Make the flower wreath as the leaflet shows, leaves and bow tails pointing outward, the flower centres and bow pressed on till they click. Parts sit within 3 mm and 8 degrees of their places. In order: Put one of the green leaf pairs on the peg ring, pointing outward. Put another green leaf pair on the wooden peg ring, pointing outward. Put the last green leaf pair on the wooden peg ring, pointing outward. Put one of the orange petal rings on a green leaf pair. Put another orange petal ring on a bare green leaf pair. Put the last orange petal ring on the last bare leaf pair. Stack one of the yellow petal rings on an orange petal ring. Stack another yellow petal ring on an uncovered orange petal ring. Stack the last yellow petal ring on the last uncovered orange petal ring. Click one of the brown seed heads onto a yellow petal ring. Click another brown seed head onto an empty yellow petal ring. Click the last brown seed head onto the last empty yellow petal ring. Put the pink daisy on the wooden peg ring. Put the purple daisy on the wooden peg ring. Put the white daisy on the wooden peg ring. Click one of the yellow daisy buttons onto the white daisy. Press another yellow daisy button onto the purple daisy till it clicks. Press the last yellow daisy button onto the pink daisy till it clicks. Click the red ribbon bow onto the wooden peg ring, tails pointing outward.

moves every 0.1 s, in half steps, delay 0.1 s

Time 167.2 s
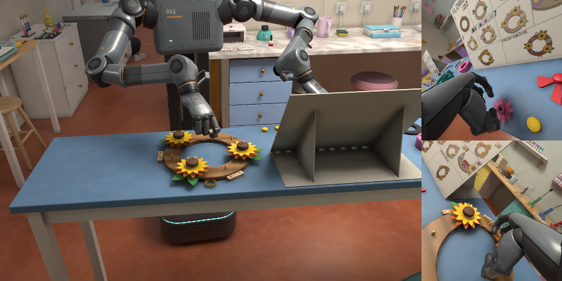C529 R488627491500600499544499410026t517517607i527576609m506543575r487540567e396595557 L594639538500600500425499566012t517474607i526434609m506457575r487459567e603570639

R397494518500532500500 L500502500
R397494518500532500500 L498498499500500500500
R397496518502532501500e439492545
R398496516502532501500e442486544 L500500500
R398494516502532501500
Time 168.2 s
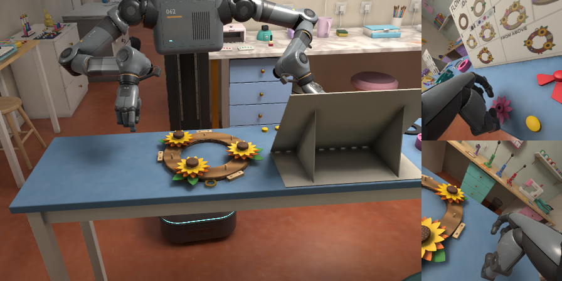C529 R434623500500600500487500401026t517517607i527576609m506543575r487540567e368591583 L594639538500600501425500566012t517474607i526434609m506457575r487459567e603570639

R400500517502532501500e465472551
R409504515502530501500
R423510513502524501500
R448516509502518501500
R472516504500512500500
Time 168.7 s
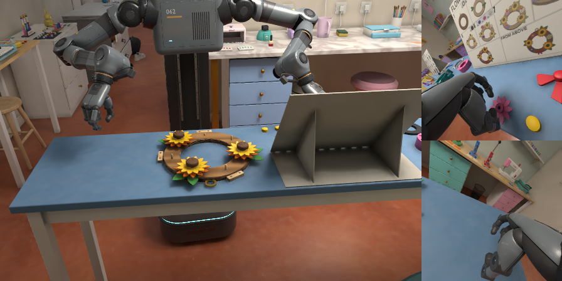C529 R407624505500600500459500409026t517517607i527576609m506543575r487540567e359586598 L594639538500600501425500566012t517474607i526434609m506457575r487459567e603571639

R490510500
hold
hold
hold
L500508500
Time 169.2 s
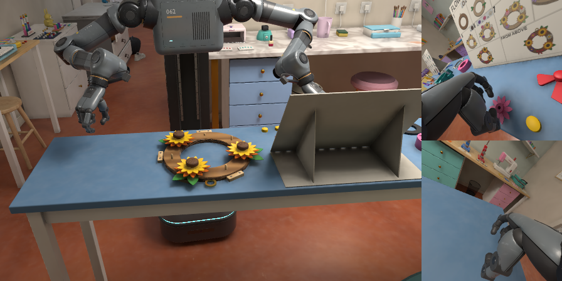C529 R405626505500600500455500410026t517517607i527576609m506543575r487540567e359586599 L594639538500600501425500566012t517474607i526434609m506457575r487459567e603571639

L502516501
L502524501
L502526501
L500524500
L499522502
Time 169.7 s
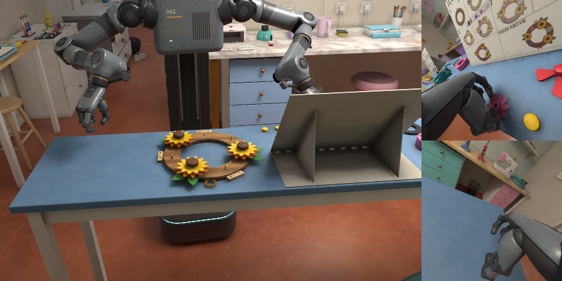C529 R405626505500600500455500410026t517517607i527576609m506543575r487540567e359586599 L594645538500600501425500566012t517474607i526434609m506457575r487459567e602574639

L500518500
L500514500
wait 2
Lt500498500i500502500
Lt500495500i500504500
hold
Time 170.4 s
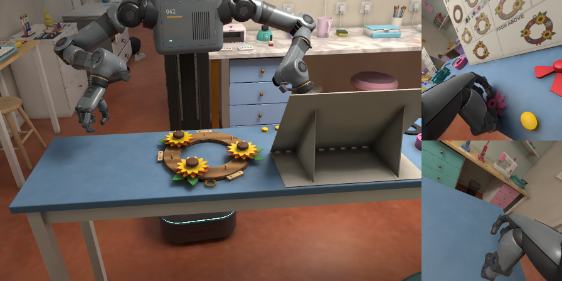C529 R405626505500600500455500410026t517517607i527576609m506543575r487540567e359586599 L594647538500600500425500566011t517473607i526435608m506457575r487459567e601576639

Lt500501501i500504501
Li500499501
Lt501500500i500501500r500500499
Lt501495498i500503498m500500497r500500497
L500508503500500500500t501493498i500505498
Lt501494498m500500497r500500497
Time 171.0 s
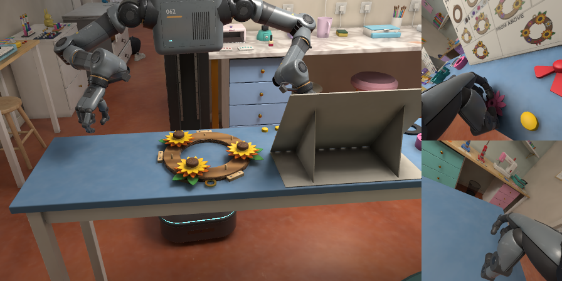C529 R405626505500600500455500410026t517517607i527576609m506543575r487540567e359586599 L594647538500600500425500566007t517471607i525439608m506456574r487459565e601576639

Lt501493499i500506498m500500497r500500497
Lt501493498m500500497r500500497
Li500507497m500500497r500500497
Lm500500497r500500497
L502504501
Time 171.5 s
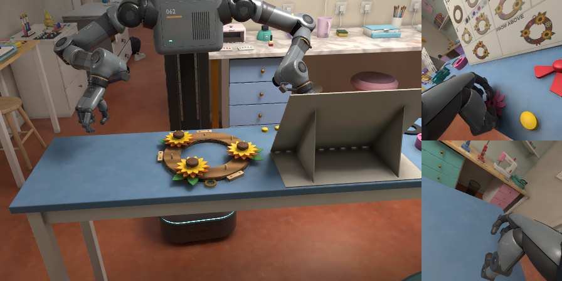C529 R405626505500600500455500410026t517517607i527576609m506543575r487540567e359586599 L594647538500600500425501566006t517470607i525439608m506456568r487459560e601576639

L502496501m500500497r500499498
L498482499
L487456490e508478489
L473438480m500499498r500499499
L452438464
